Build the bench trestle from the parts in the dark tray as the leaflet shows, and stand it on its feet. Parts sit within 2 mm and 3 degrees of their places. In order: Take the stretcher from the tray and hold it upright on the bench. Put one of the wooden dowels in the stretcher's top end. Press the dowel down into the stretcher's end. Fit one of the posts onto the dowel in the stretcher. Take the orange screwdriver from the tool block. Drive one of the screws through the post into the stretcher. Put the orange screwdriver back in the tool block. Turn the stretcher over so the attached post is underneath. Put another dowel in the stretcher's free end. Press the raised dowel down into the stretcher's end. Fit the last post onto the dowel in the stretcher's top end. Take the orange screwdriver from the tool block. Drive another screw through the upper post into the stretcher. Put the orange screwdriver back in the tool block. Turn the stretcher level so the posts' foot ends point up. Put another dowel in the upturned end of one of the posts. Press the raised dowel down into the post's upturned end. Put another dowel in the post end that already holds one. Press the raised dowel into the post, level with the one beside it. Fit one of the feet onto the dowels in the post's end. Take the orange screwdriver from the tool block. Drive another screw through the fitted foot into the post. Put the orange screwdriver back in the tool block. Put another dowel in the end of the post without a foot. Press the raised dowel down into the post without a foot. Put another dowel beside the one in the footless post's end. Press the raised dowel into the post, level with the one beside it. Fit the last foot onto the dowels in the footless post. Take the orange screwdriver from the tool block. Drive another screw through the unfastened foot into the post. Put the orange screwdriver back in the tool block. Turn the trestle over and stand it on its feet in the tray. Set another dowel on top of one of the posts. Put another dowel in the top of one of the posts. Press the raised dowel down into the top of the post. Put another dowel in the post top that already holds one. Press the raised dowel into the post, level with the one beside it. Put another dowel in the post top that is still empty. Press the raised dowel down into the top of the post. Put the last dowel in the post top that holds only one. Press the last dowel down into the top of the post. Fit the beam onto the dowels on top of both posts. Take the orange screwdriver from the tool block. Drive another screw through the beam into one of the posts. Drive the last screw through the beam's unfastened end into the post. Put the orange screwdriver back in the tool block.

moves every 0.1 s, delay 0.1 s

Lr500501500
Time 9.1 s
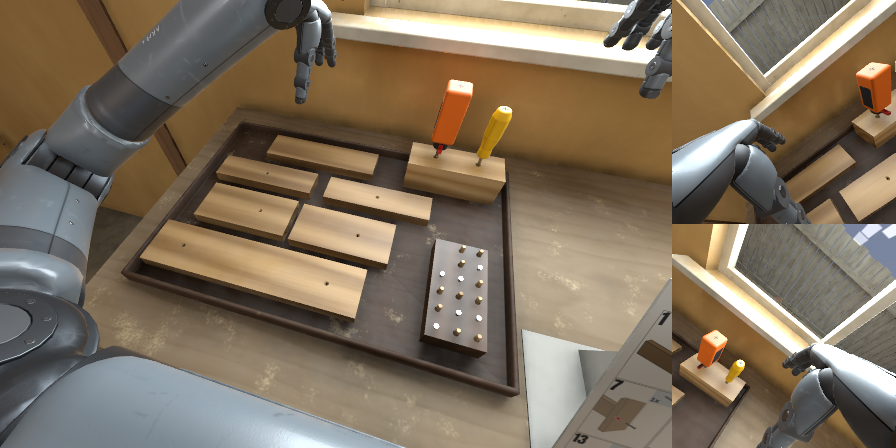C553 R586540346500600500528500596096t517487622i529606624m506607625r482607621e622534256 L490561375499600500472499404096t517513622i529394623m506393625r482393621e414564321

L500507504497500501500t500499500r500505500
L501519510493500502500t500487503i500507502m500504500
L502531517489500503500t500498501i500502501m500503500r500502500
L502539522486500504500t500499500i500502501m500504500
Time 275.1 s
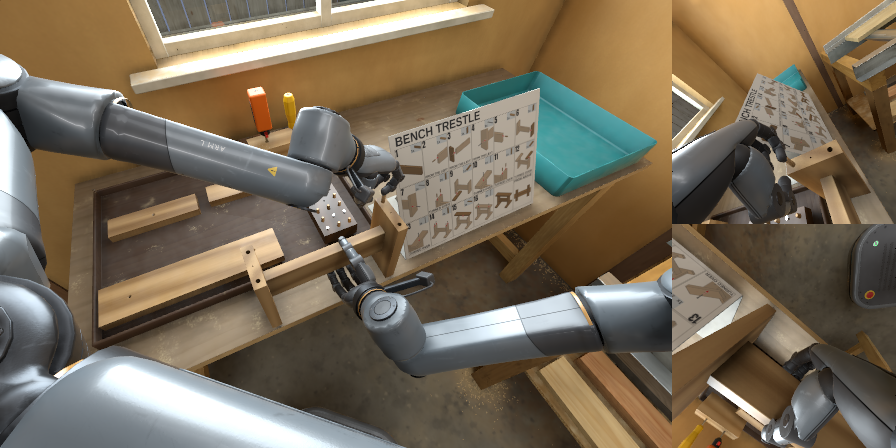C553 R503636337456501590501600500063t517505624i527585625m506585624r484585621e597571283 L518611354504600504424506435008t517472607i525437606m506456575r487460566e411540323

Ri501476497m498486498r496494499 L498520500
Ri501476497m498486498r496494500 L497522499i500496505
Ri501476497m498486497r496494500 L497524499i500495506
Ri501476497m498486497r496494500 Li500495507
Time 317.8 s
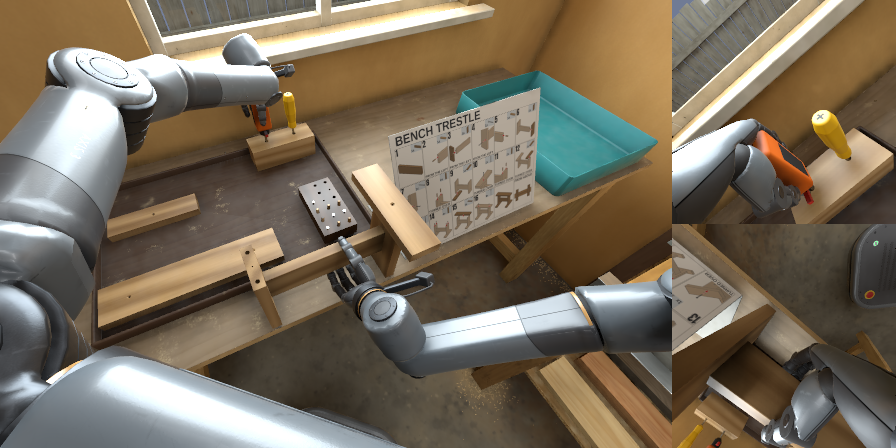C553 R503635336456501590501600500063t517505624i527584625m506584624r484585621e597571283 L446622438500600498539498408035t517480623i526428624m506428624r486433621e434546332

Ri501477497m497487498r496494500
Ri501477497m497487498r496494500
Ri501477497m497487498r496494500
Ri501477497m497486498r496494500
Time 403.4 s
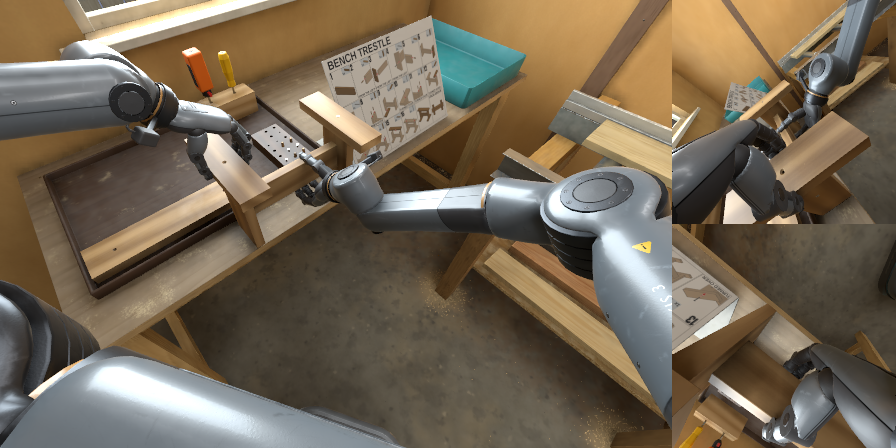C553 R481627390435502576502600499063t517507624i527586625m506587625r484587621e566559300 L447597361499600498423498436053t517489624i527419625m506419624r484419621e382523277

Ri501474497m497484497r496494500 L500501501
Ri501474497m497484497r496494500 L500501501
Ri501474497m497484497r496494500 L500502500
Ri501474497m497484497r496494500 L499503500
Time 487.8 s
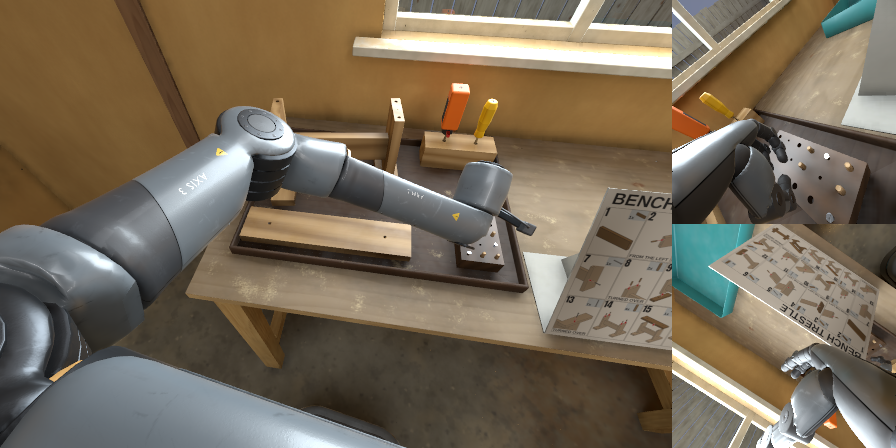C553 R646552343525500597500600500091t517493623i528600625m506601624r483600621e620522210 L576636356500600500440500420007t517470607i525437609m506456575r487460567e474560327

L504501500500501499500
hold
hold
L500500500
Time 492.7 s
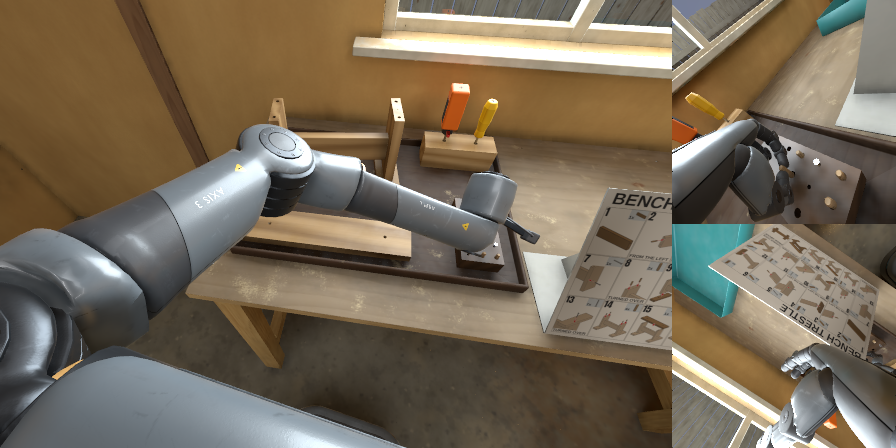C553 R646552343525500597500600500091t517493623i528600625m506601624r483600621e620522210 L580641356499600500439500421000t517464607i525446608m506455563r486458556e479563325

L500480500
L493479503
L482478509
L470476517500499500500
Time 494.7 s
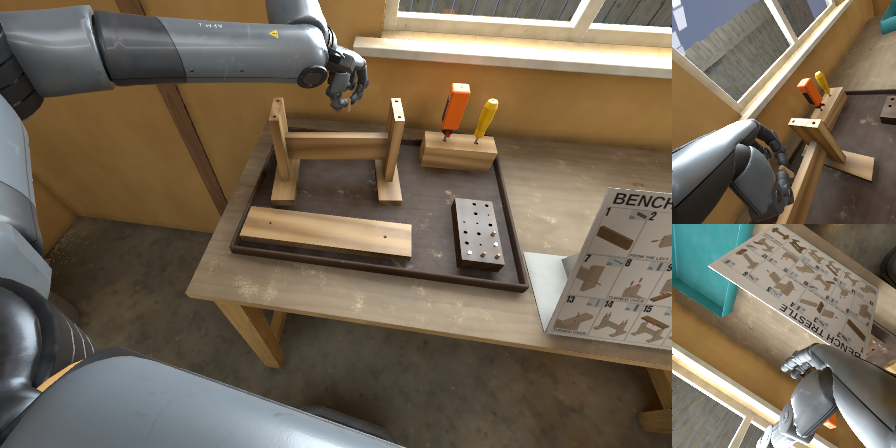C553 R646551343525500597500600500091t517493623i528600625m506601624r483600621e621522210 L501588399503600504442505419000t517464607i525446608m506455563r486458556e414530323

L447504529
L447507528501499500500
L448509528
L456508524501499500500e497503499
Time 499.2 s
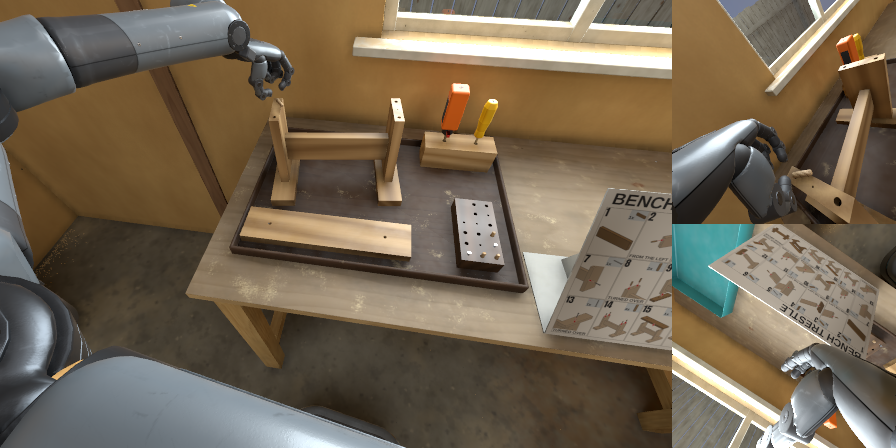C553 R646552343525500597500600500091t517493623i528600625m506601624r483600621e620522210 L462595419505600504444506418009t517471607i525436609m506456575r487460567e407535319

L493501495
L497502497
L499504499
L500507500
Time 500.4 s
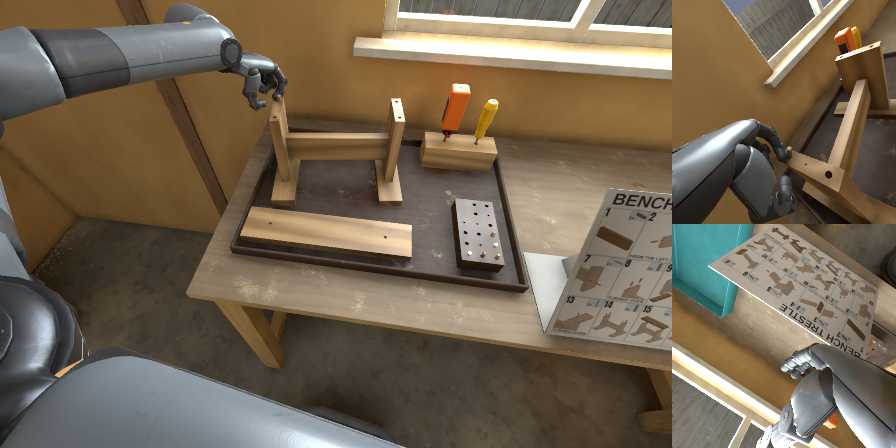C553 R646552343525499597500600500091t517493623i528600625m506601624r483600621e621522210 L459601418505600504444506417008t517471607i525437608m506456575r487460567e405536317

L503508497i500498502
R501500500 Li500497503
hold
Li500497504
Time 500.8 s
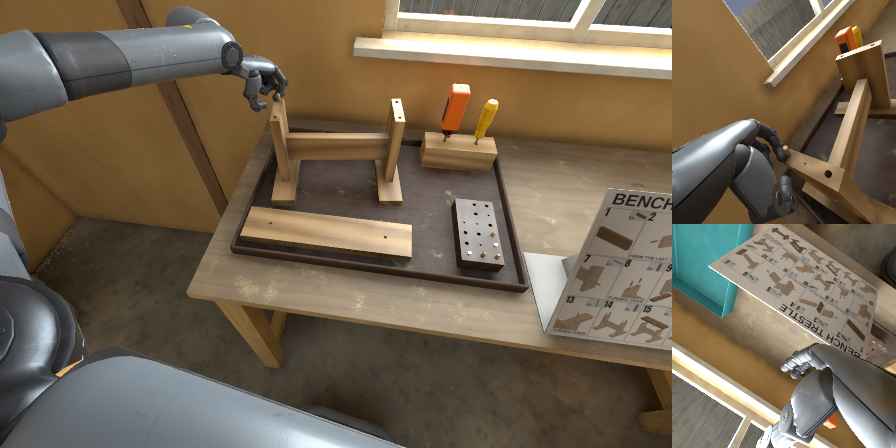C553 R646552343525499597500600501091t517493623i528600625m506601624r483600621e621522210 L459601418505600505444507417008t517471607i525437607m506456575r487460567e405536318

hold
R501501501 L504506498i500496504
L503496498i500496504
L503485498i500496504
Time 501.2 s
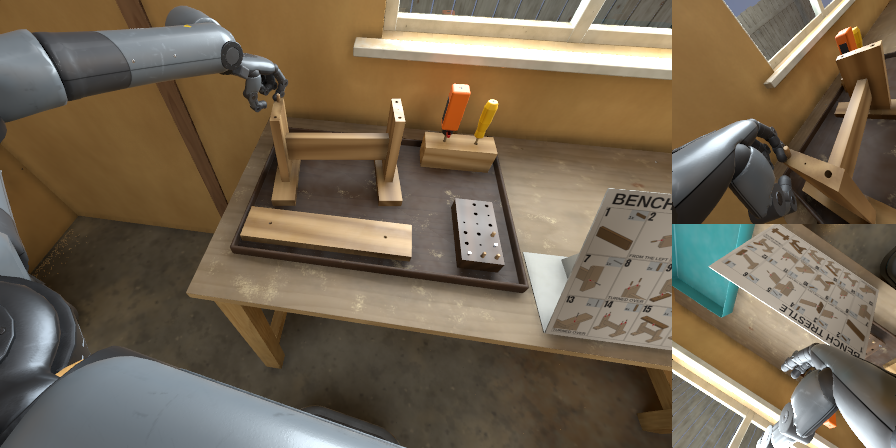C553 R646551343525499597500600501091t517493623i528600625m506601624r483600621e621522210 L459601418505600505444507417008t517471607i525437608m506456575r487460567e405536318

L504478498i500496503
R501500500 L502478499500500500500i500500499
L505486504i500502498
L509494508
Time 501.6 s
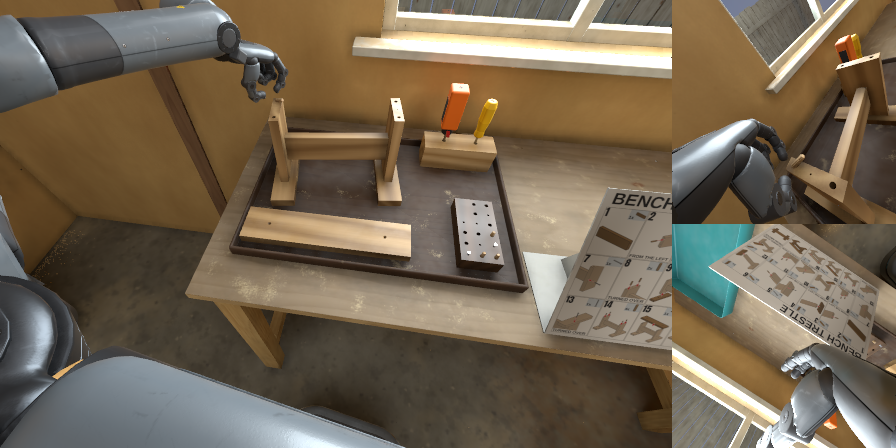C553 R646552343525500597500600500091t517493623i528600625m506601624r483600621e620522210 L460594417505600504444506418010t517471607i526433611m506456575r487460567e404534317

R499500501 L509500508i500502499
L505501505
L503500501
hold
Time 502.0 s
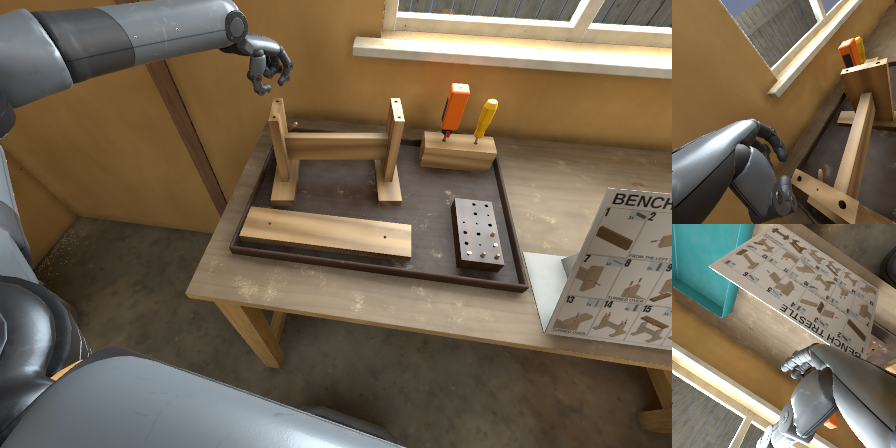C553 R646552343525500597500600500091t517493623i528600625m506601624r483600621e621522209 L463593420505600504444506417009t517471607i526436609m506456575r487460567e407534319

hold
hold
hold
hold
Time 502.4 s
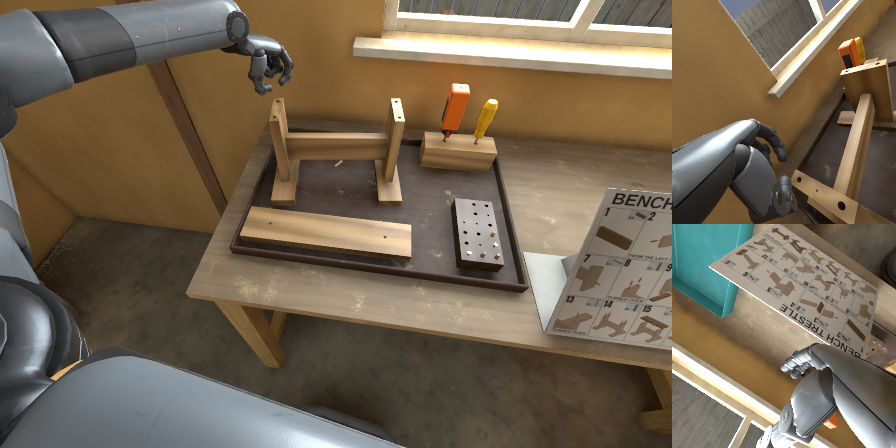C553 R646551343525499597500600501091t517493623i528600625m506601624r483600621e621522210 L463592420505600504444506418009t517471607i526436609m506456575r487460567e408534319

hold
hold
hold
R487504505500499500500t500499500i500501500r500501500 L493490497500498500500
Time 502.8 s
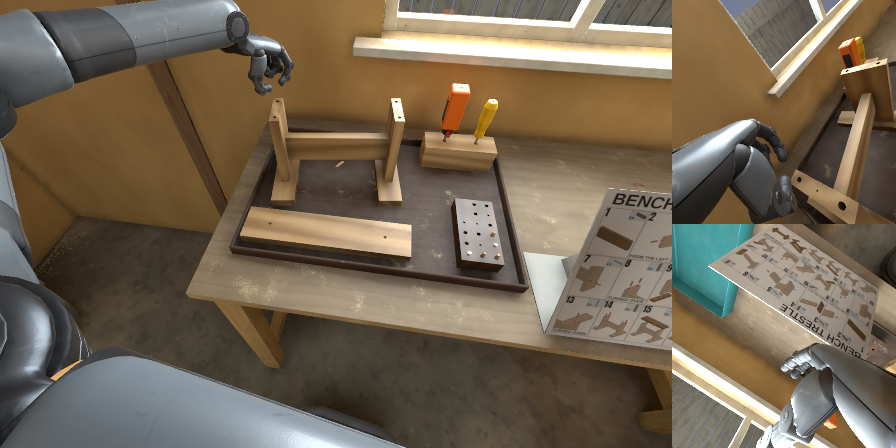C553 R646552343525500597500600500091t517493623i528600625m506601624r483600621e621522210 L463593420505600504444506417009t517471607i526436609m506456575r487460567e407534319

R473509511500498500500 L486482492499495501500
R461512515500498499500 L473485485499491501500
R454514517500497500500 L461494478499487501500e474486473
R450514518500496500500 L455499475498485501500
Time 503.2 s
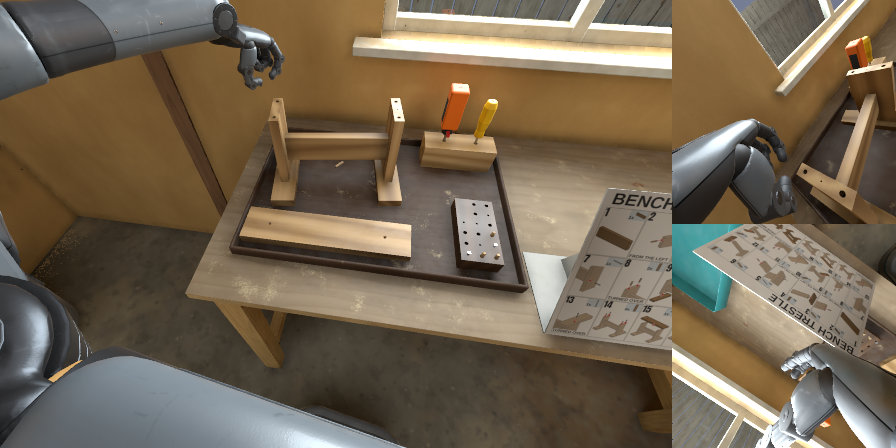C553 R636555347523500597501600500092t517492623i529601624m506601624r483601621e621522213 L457587416504600504450505413009t517471607i526436609m506456575r487460567e402531314

R450515518500496500500 L454498475498485501500
R453516518500497500500e504501529 L455499475497485501500
R453516519500497500500 L458499476497485501500
R452515519500496500500 L467499481498488501500
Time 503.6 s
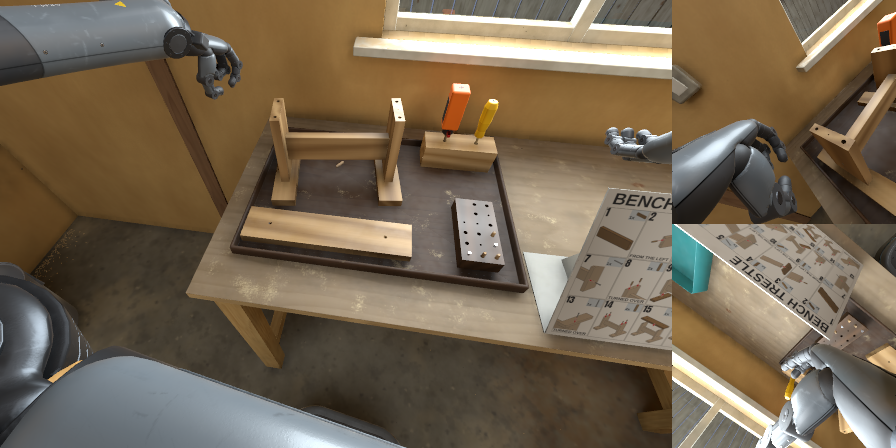C553 R615562355518500598500600500092t517492623i529601624m506601624r483601621e624523224 L437587405502600502471502404009t517471607i526436609m506456575r487460567e392527301

R452517519499496500500 L476500487499492501500
R452516519500497500500 L488500494499496501500
R453516519500497500500
R453516518500496500500e493507539
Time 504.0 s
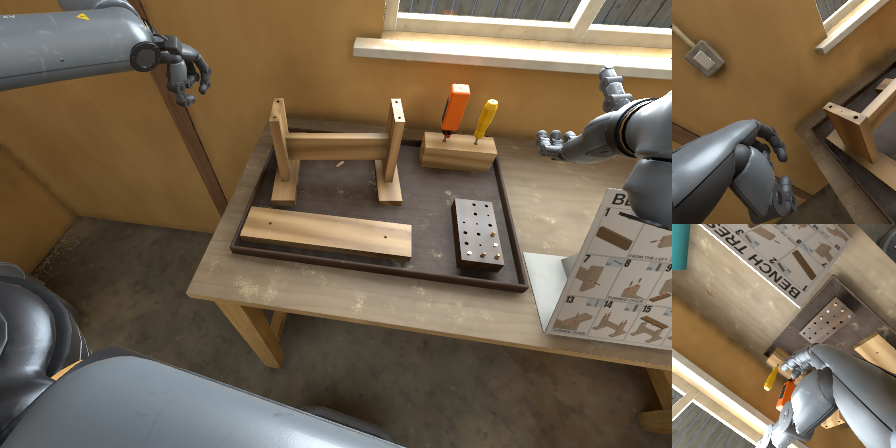C553 R593568364513500599501600500092t517492623i529601624m506601624r483601621e624526241 L426586399500600500484500401009t517471607i526436609m506456575r487460567e388525293

R452517516500496500500 L500500500
R451518512500497500500
R451519509500497500500
R451521507
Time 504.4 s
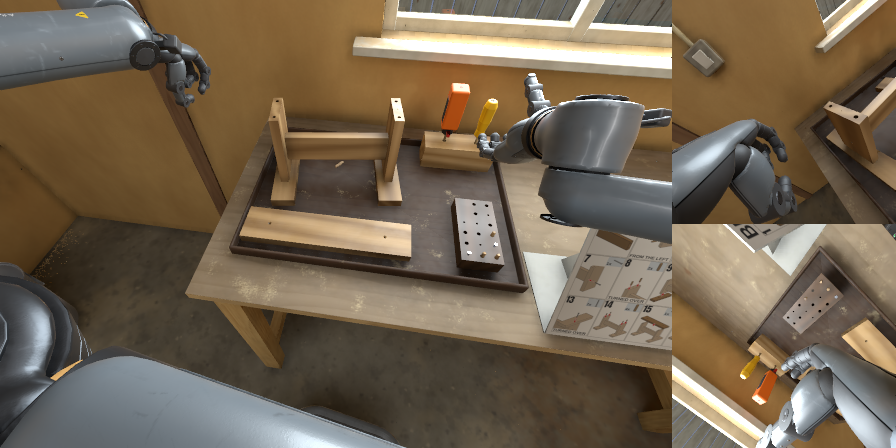C553 R572576370509500600501600500092t517492623i529601624m506601624r483601621e620531258 L426586399500600500484500401009t517471607i526436609m506456575r487460567e387525293

R452523505500498501500
R453524501499498500500 L501500500
R452525498499498500500
R452526496500498500500
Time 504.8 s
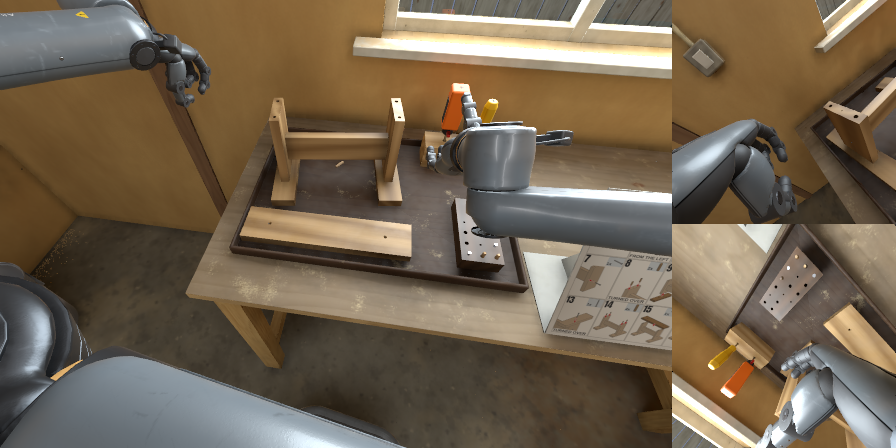C553 R551585372506500600501600500092t517492623i529601624m506601624r483601621e612538274 L426586399500600500484500401009t517471607i526436609m506456575r487460567e387525293

R454526494e473518529
R454526494500499500500
R453526494500498500500
R454527494
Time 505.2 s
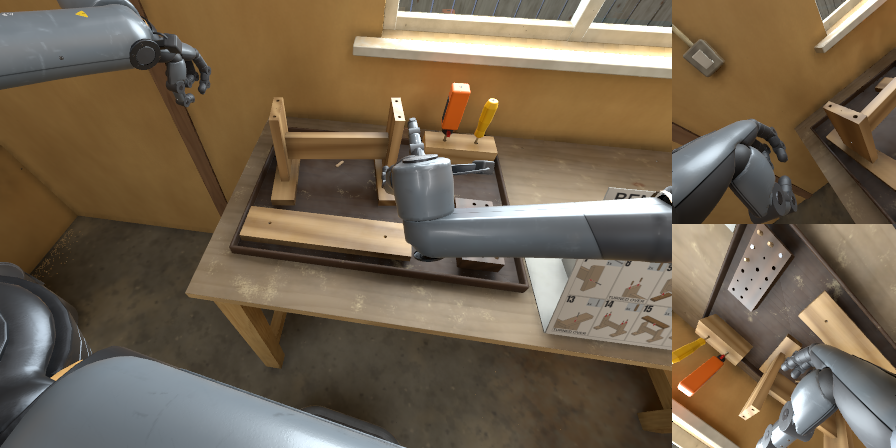C553 R530596371504500600501600500092t517492623i529601624m506601624r483601621e600546286 L426586399500600500484500401009t517471607i526436609m506456575r487460567e387525293

R454527493
R453526493500498500500
R453527494
R456530494499498500500
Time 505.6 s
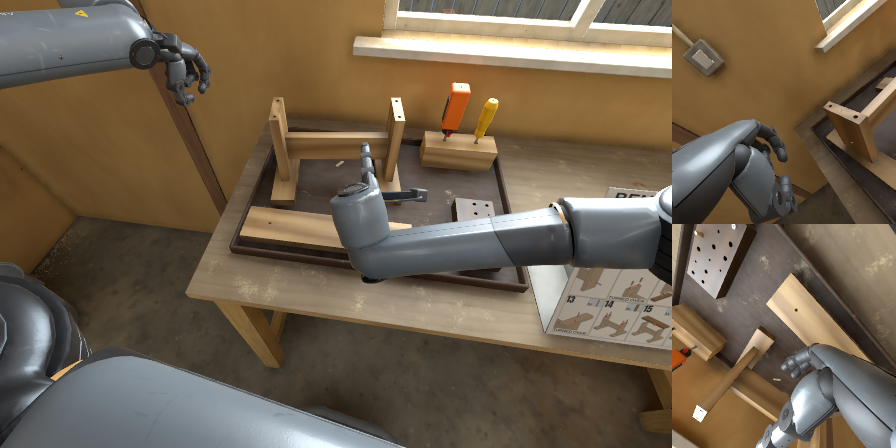C553 R513606368502500600501600500092t517492623i529601624m506601624r483601621e585556295 L426586399500600500484500401009t517471607i526436609m506456575r487460567e387525293

R461532495
R477529497
R492525498
R500514499
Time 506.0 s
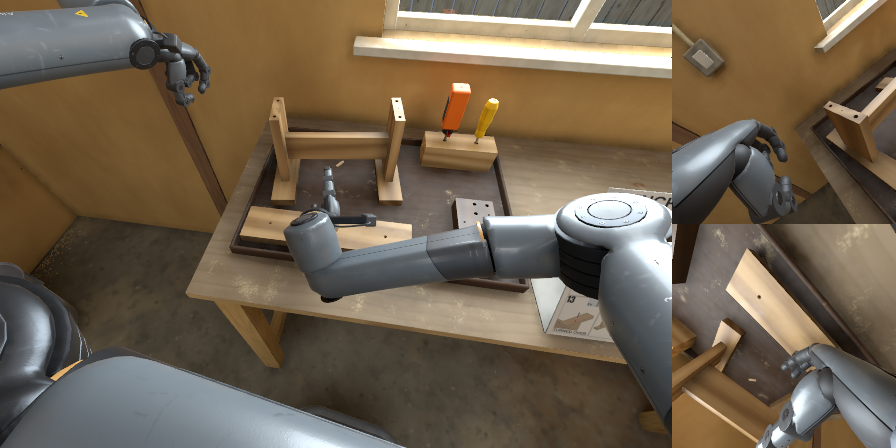C553 R494621366500500600501600500092t517492623i529601624m506601624r483601621e570566297 L427586399500600500484500401009t517471607i526436609m506456575r487460567e388525293

hold
R501500500
hold
R500500500 B501500500
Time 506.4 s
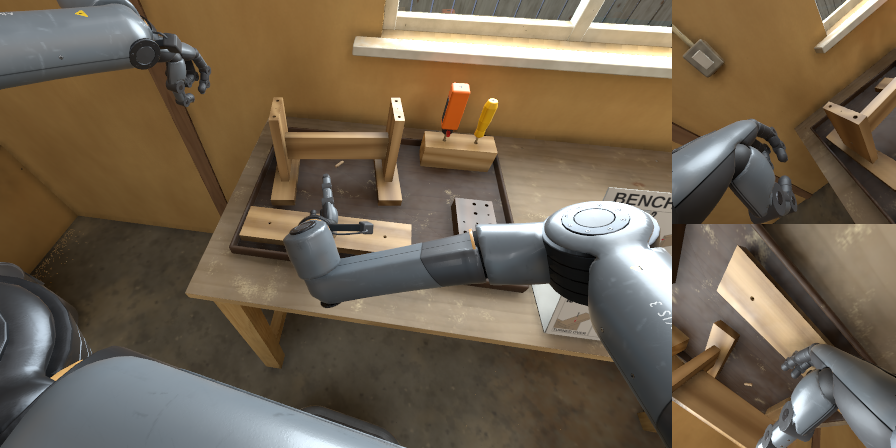C553 R494625366500500600501600500092t517492623i529601624m506601624r483601621e568567297 L426586399500600500484500401009t517471607i526436609m506456575r487460567e387525293

B509500500
B524500500
B538500500
B546500500
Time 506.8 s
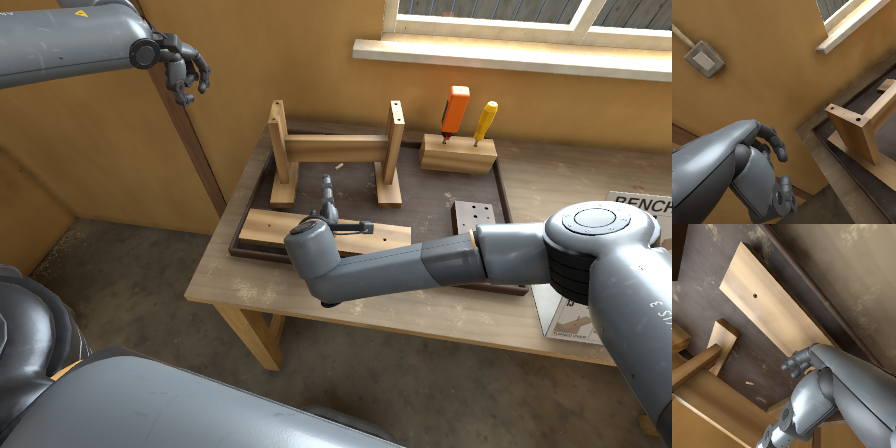C552 R494624367500500600501600500092t517492623i529601624m506601624r483601621e569568299 L427585400500600501484501401009t517471607i525436609m506456575r487460567e388525295

B545500500
B537500500
B523500500
hold
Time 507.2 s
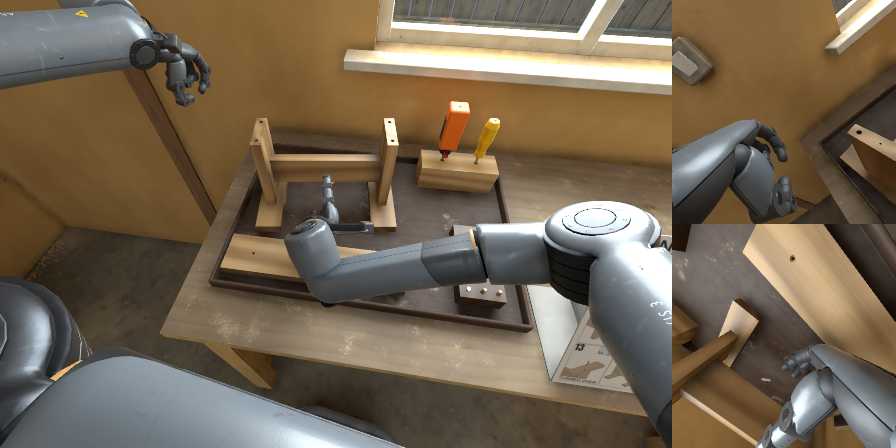C553 R494625365500501600501600499092t517492623i529601624m506601624r483601621e569567297 L426587399500600499484499401009t517471607i526436609m506456575r487460567e387525292

hold
hold
hold
hold
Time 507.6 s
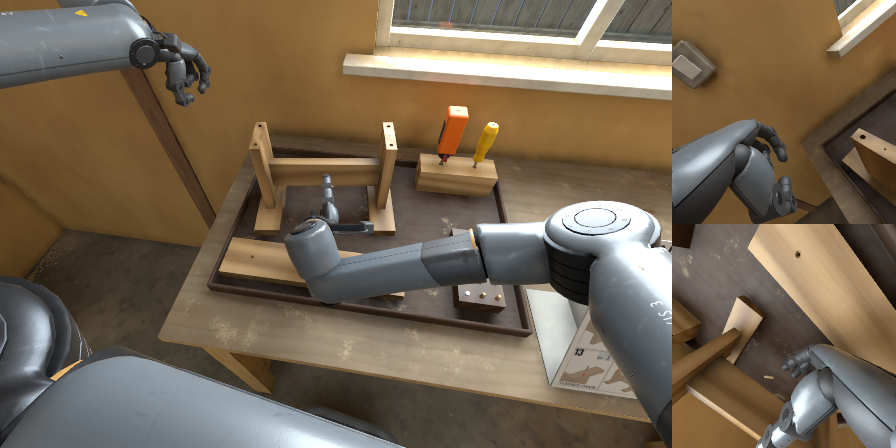C553 R494624366500500600501600500092t517492623i529601624m506601624r483601621e569568299 L427585400500600500484500401009t517471607i526436609m506456575r487460567e388525294

hold
hold
hold
hold
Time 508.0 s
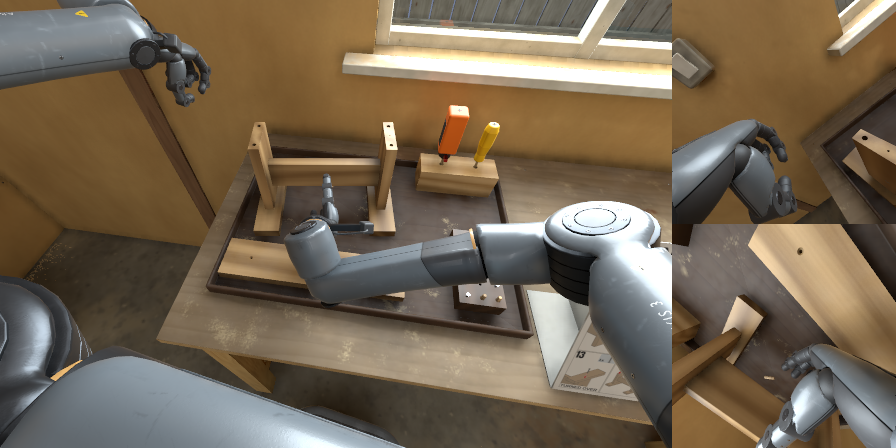C553 R494625366500501600501600499092t517492623i529601624m506601624r483601621e569567296 L426586399500600500484500401009t517471607i526436609m506456575r487460567e387525292

hold
R501501507
R501501514
R500500518501500500500
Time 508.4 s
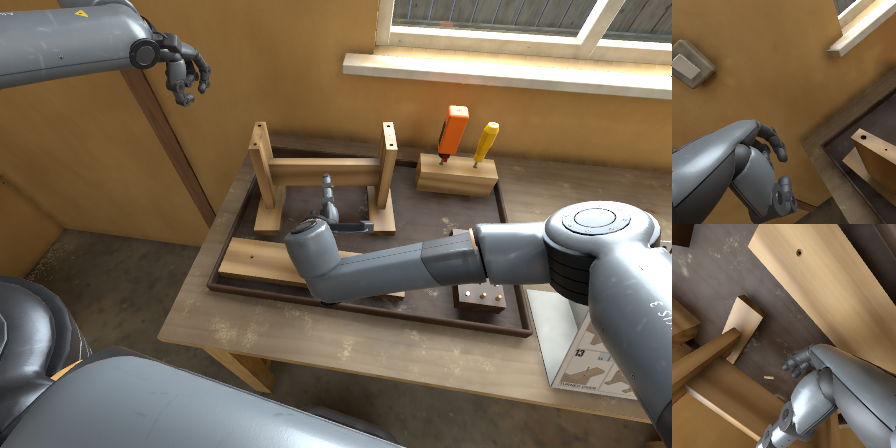C553 R494625367500501600501600499092t517492623i529601624m506601624r483601621e569567297 L426586399500600500484500401009t517471607i526436609m506456575r487460567e387525293

R500500520
R500500522
R501500523
R500500523500500500500
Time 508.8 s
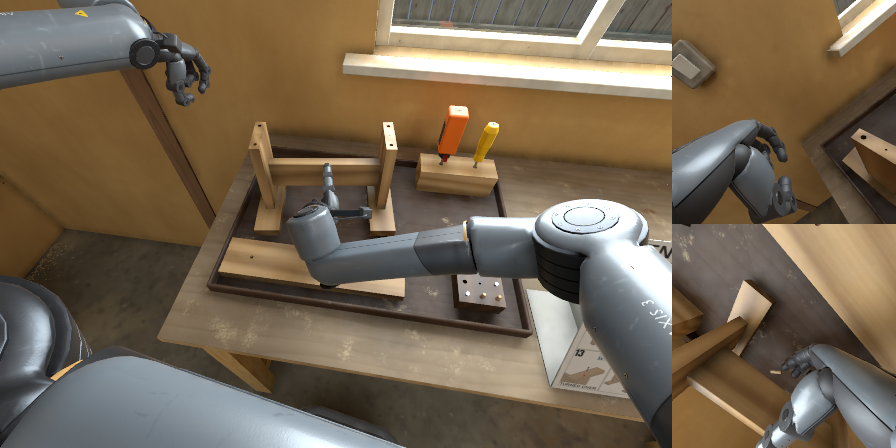C553 R494625374500500600501600500092t517492623i529601624m506601624r483601621e566567298 L426586399500600500484500401009t517471607i526436609m506456575r487460567e388525293

R500500521
R500500516
R500500511
R501499506
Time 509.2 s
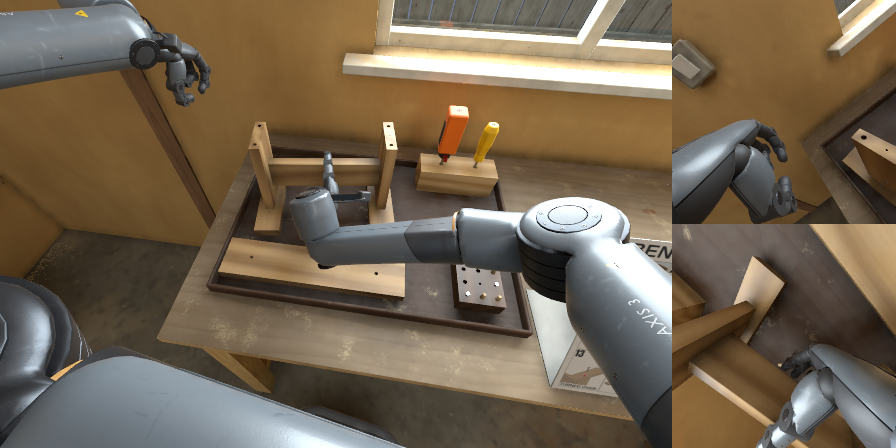C553 R494625385500499600501600501092t517492623i529601624m506601624r483601621e562567298 L426586399500600500484500401009t517471607i526436609m506456575r487460567e388525293

hold
hold
Rt500504500i500496500m500496500r500498500
Rt500506500i499494500m500494500r500496500
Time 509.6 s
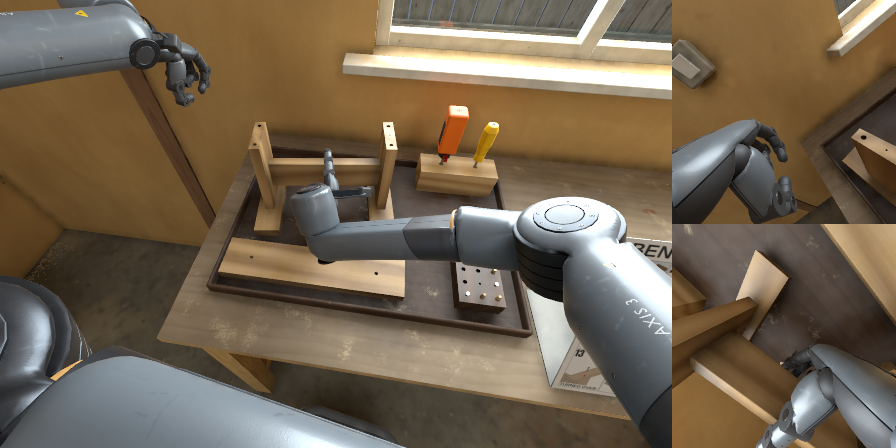C553 R494625386500500600501600500092t517492623i529601625m506600624r483601621e561567298 L426586399500600500484500401009t517471607i526436609m506456575r487460567e387525293

Ri499494500m500494500
Rt500505500i499495500m500494500r500496500
Rt500505500i499494500m500494500r500496500
Rt500505500i499494500m500494500r500496500
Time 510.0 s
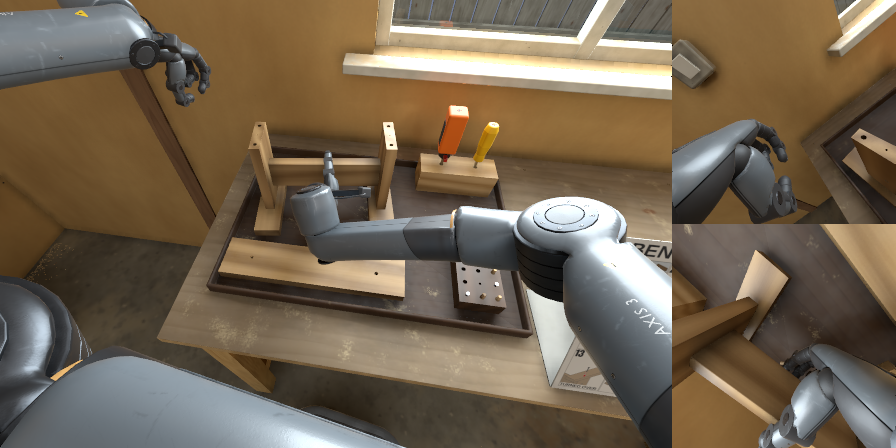C553 R494625386500500600501600500077t517500624i528593625m506593624r483596621e561567298 L426586399500600500484500401009t517471607i526436609m506456575r487460567e387525293

Rt500505500i499494500m500495500r500496500
Rt500505500i500500501m500500501r500496500
Rt500505500i500501500m500501500r500496500
Rt500505500r500496500
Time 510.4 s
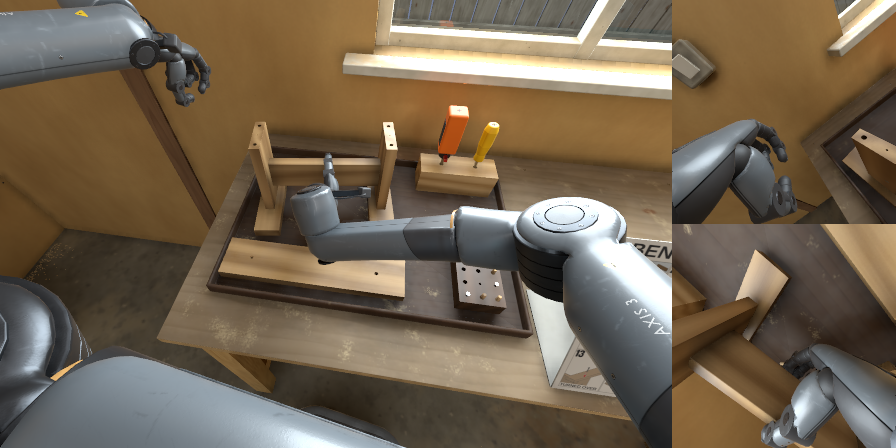C553 R494625386500500600501600500069t517505624i527590625m506590624r483592621e561567298 L426586399500600500484500401009t517471607i526436609m506456575r487460567e387525293

Rt500508500i500495500m500496500r501494500
Rt501526497i499484500m500490499r500497500
Rt503542491i498474498m500485498r500494500
Rt504547488i498472497m500484498r500493500
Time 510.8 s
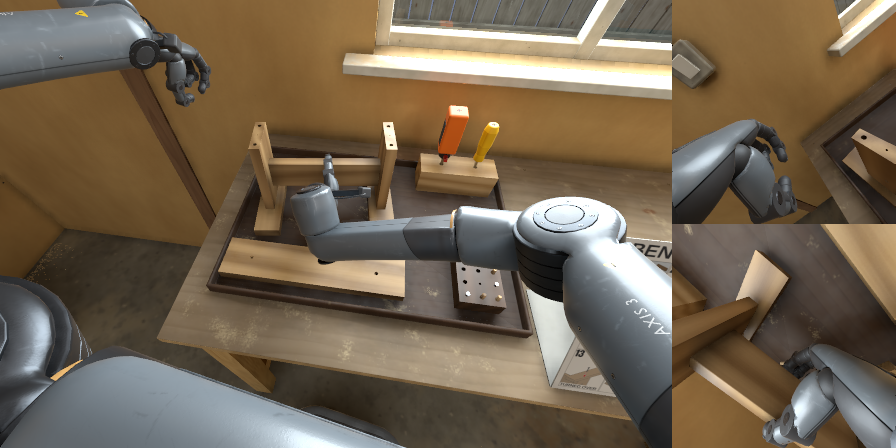C553 R494625386500500600501600500065t517508623i527589625m506590624r484590621e561567298 L426586399500600500484500401009t517471607i526436609m506456575r487460567e387525293

Rt504548486i498470496m500482497
Rt505548486
hold
hold
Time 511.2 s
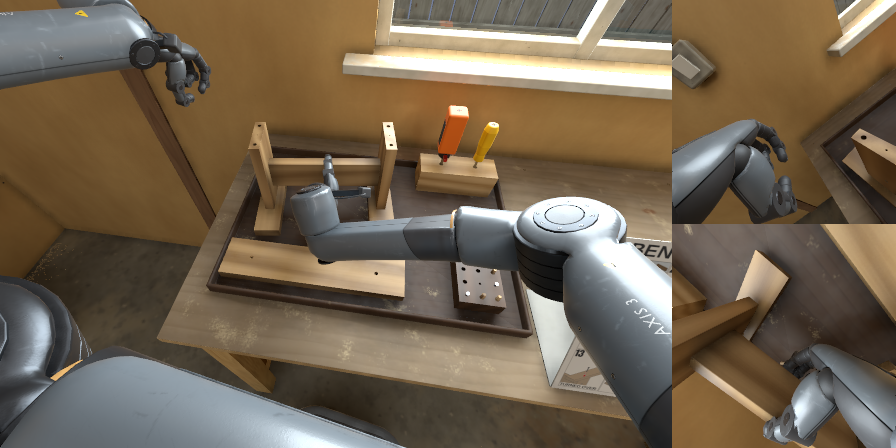C553 R494625386500499600501600501063t516509624i527589625m506589624r484589621e561567298 L426586399500600500484500401009t517471607i526436609m506456575r487460567e387525293

hold
hold
R500497499
R500494500
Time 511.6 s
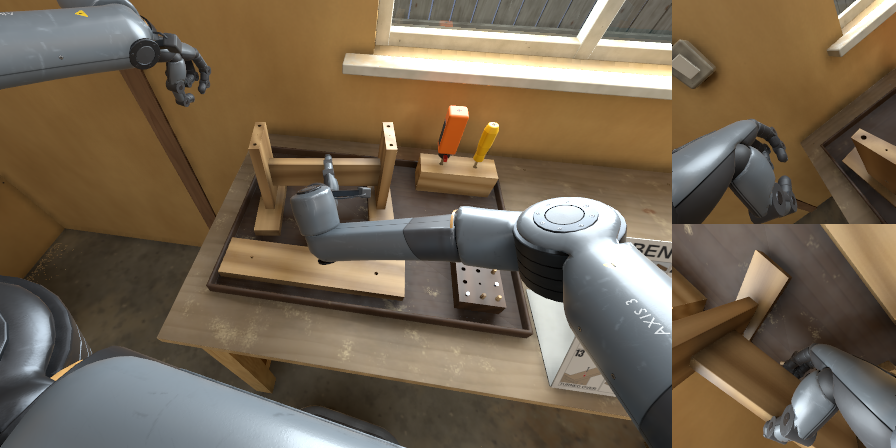C553 R494625386500499600501600501063t516509624i527589625m506589624r484589621e561567298 L426586399500600500484500401009t517471607i526436609m506456575r487460567e387525293

R500488500
R500480499
R500471497
R501463495
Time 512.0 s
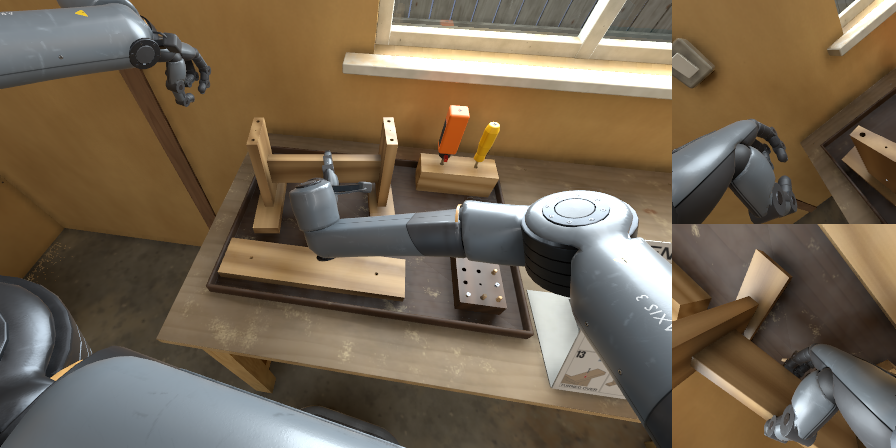C553 R494620385500500600501600500063t516511624i528590625m506591624r483591621e562565298 L426586399500600500484500401009t517471607i526436609m506456575r487460567e388525292

R501456493
R502451492
R502449492
R502448492e510474502
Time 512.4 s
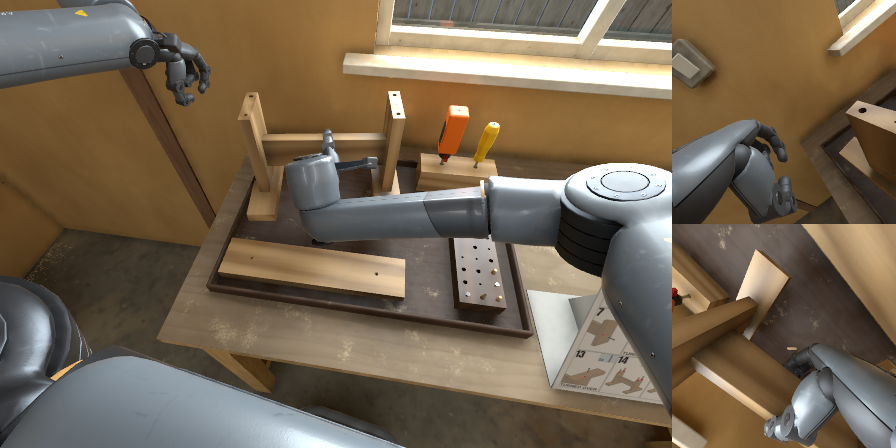C553 R495603383500500600501600500063t516511624i528590625m506591624r483591621e568557300 L426586399500600500484500401009t517471607i525436609m506456575r487460567e387525292

R503447492e510473501
R504448491e510474500
R508449491e514474497
R513451490
